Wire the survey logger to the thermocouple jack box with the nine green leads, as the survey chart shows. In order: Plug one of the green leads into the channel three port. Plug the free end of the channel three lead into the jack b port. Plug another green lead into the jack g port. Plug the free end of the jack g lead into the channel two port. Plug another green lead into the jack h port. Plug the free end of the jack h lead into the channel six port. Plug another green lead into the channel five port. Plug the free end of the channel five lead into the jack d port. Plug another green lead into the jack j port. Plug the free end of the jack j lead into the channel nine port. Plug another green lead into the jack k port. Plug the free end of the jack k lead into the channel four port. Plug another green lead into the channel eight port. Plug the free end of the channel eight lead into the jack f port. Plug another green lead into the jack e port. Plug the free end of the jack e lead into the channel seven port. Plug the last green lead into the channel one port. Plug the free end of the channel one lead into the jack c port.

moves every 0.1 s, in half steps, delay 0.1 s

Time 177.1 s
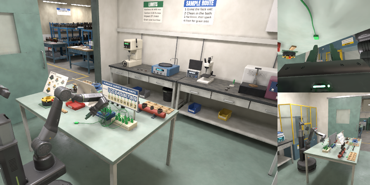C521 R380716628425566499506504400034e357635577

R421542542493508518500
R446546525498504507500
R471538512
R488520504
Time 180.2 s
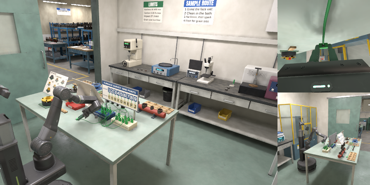C521 R362723639423563497507503400024e352636584

R540460533522480459500
R538466534522478459500
R539470536523480458500
R539472536523480458500
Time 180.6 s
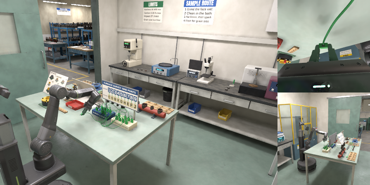C521 R371714647445583498525514404024e346633581

R539472536522480456500
R540472537522480456500
R539474538523480458500
R540476537523480458500
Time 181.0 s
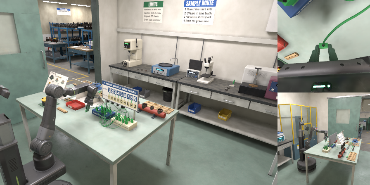C521 R380708655474596507544518412024e341631578

R540476537522480456500
R542478539522480456500
R541480542523480458500
R543486540523480458500
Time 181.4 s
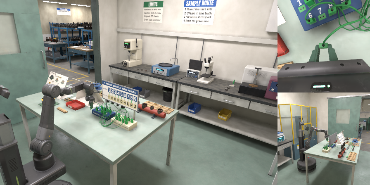C521 R389703663502598520562515423024e337629576

R546498541523480458500
R549512546523480458500
R544532542520484463500
R531554532512490476500
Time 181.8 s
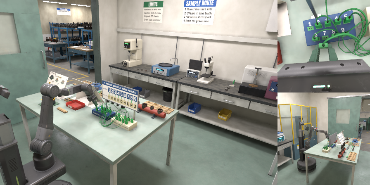C521 R399702673527588538576505435024e335629575

R519562518506494488500
R510554507
R503536500502500499500
R500516497
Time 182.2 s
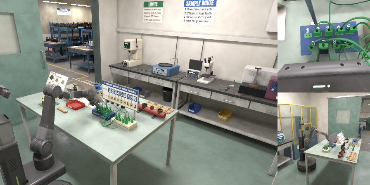C521 R404714678535582545580499440024e337631580

hold
hold
hold
R498500497
R498504497
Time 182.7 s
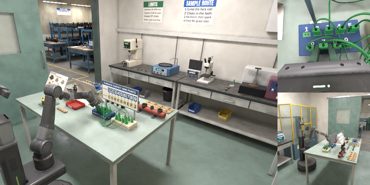C521 R404716678535582545580499439024e337631581

R499510498
R499516498
R499518498
R499522498
